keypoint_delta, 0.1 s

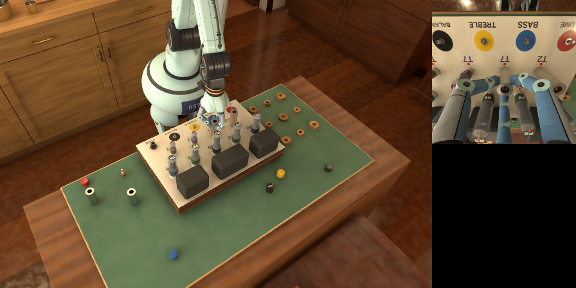R 16 872 824, 0 100 -1, 100 0 8, 18, tips 0 -16 144, 16 10 144, -15 9 144. Base. Camera 999, 2 77 64, 100 -3 0

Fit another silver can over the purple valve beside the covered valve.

R500497499489500501511500503t500532478i462477465m538477464 B500500500
